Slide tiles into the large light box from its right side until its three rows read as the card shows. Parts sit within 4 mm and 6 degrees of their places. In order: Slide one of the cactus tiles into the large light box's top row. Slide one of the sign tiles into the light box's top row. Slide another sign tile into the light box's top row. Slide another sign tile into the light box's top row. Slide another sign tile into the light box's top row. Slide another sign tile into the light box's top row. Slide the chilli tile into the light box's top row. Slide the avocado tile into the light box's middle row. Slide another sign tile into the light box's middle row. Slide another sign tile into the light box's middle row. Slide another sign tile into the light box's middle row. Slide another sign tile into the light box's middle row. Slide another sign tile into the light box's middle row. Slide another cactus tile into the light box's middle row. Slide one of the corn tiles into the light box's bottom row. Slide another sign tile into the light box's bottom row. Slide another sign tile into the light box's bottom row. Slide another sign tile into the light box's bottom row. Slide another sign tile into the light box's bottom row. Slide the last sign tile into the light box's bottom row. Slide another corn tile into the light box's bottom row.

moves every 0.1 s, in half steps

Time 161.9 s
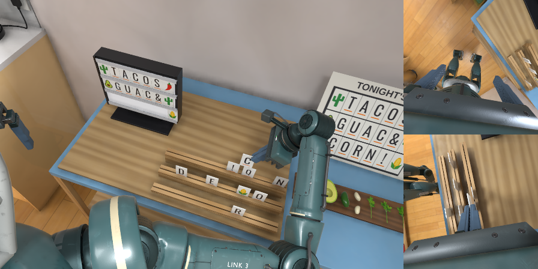C553 R546662358457589515533500594001e551642281 L405615327500600501596499529110e335574302

R445494591e504482570
R445498591501500498500
R444504588
R441508586
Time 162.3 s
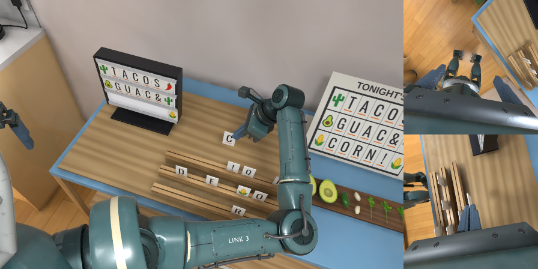C553 R534662377458590515533500594001e552636296 L405615327500600501596499529110e335574302

R439512585
R437516585502500501500
R435522581
R435528576
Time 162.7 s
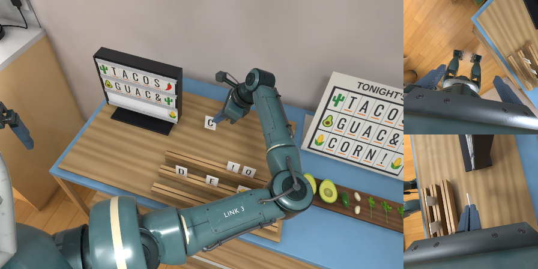C553 R520666395458589515533500595001e549625311 L405615327500600501596499529110e335574302

R431536570e468442569
R432540561500500500500e464446565
R442538542e468456549
R457532525e476474533
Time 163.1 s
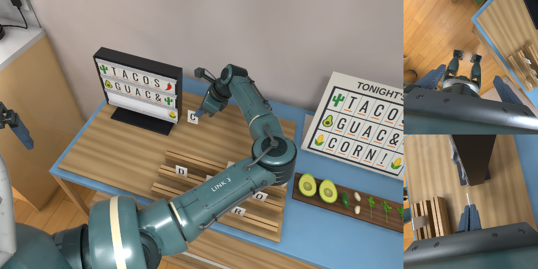C553 R507674407458590515532500595001e542613325 L405615327501600500596499530110e335574302

R478516511e488486514
hold
R500500500
hold
R499502502
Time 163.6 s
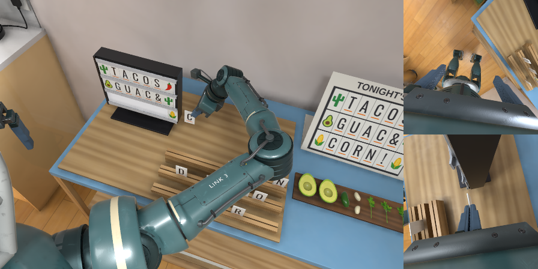C553 R505675408458590515532499595001e540612327 L405615327501600501596499529110e335574302

R489508503
R478516507500502500500
R476514508
R478510507
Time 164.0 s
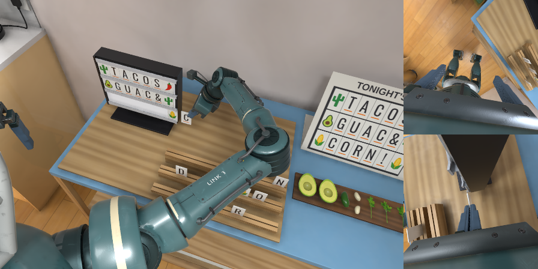C553 R501678409458590515533499594001e538611329 L405615327501600501596499529110e335574302

R478504507
R477500508
R477500508
R478500507
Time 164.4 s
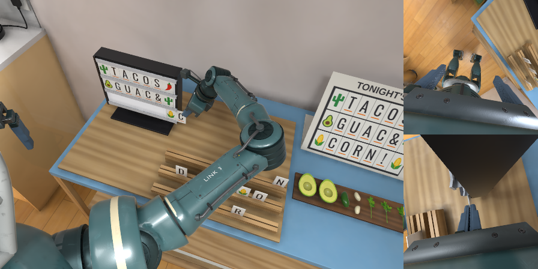C553 R497678411458590516533499594001e536610331 L405615327500600501596499529110e335574302

R478500507
R480500508
R488500505
hold
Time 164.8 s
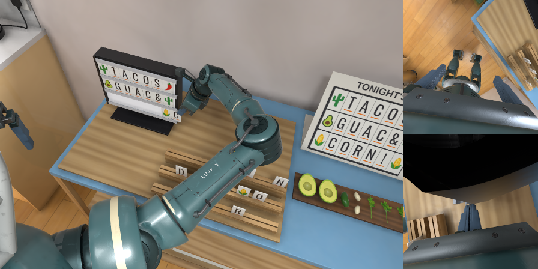C553 R493678412458590516533499594001e534609333 L405615327501600501596499529110e335574302

hold
hold
R500500500500500500515
hold
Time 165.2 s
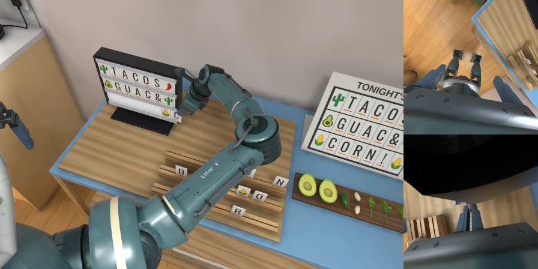C553 R493678412458589516533499594011e534609334 L405615327501600501596499529110e335574302

hold
hold
R510506494
R529516488e512504486
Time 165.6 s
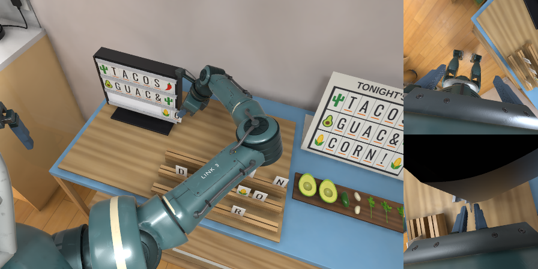C553 R494679411458590516533499594016e535609333 L405615327501600500596499529110e335574302

R533522481e516506483
R518522478e516508483
R498520483e508502489
R481514497e495498504
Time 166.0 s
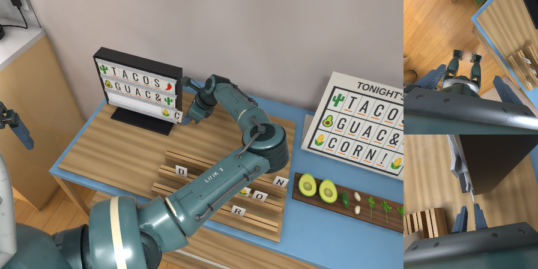C553 R497684408458589516533499594016e537610330 L405615327500600501596499529110e335574302

R474506507
R475502509
R481500506
R492500503
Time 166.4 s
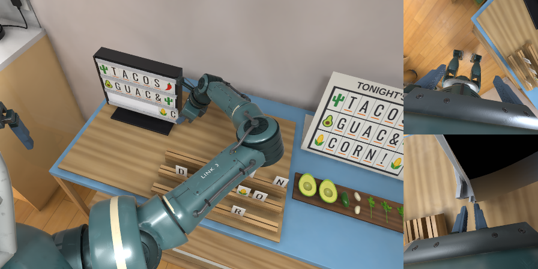C553 R492684409458590516533499594016e535609333 L405615327501600500596499530110e335574302

R497500501
hold
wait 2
R521492491
R542482479
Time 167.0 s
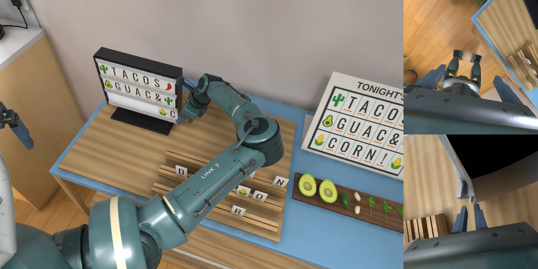C553 R494684409458590516533499594016e536609332 L405615327501600500596499529110e335574302

R564476464
R576476450
R579478440500498500500
R577482436500498500500
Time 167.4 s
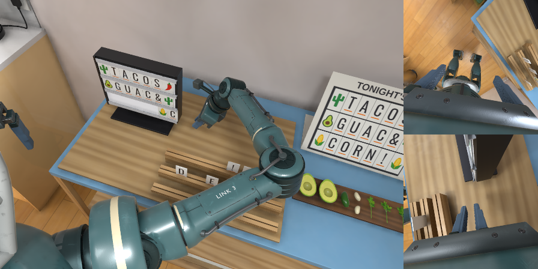C553 R509678398458589516533499594016e546618317 L405615327501600500596499529110e335574302

R575484431e528612422
R571486429500500500500e511606431
R574490424e501592433
R572490423e496572439
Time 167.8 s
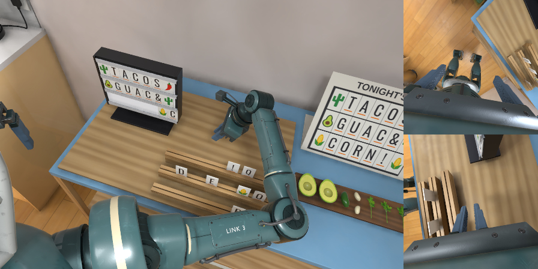C553 R524675383457589516533499594016e550641301 L405615327501600500596499529110e335574302

R571492420e494554443
R570494419e494540443
R568498418e498520440
R568498418e499510438
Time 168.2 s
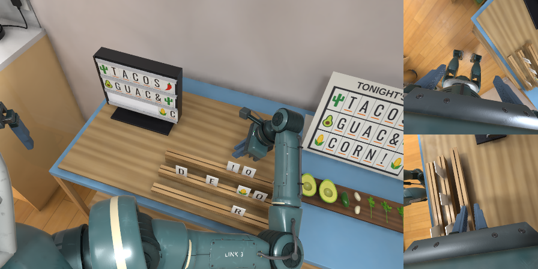C553 R539674365457589516533499594016e548651288 L405615327501600500596499529110e335574302

R566500417e500498439
R566502417e497500442
R563506418e492504446
R559512423
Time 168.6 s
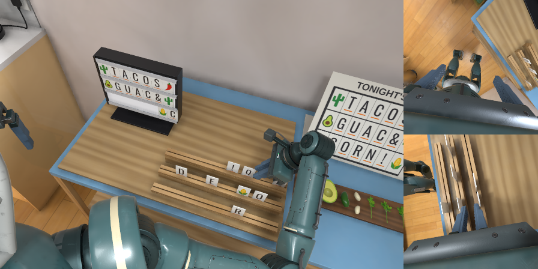C553 R553675348457589516533499594016e547652275 L405615327501600500596499529110e335573302

R546518438
R531520458
R516514479
hold
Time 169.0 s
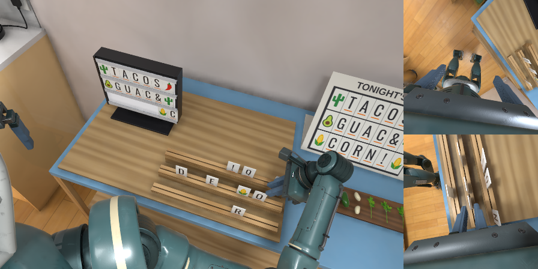C553 R560678337457589515533499594016e545654269 L405615327501600501596499529110e335573302

hold
hold
hold
R498518499
R496534498
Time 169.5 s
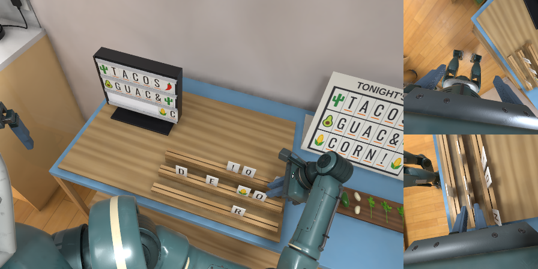C553 R560680337457589515533500595016e545654269 L405615327501600501596499529110e335573302

R498534499
R500526500
R500516500
hold
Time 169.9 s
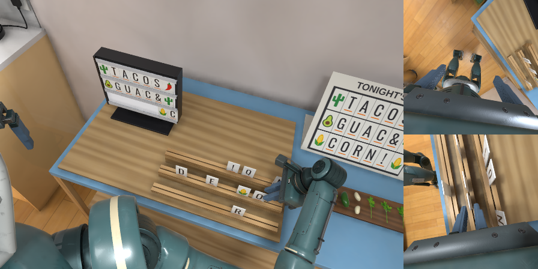C553 R560685337457589515533500595016e544656268 L405615327501600501596499529110e335573302

hold
hold
R500500500500500500484
hold
hold
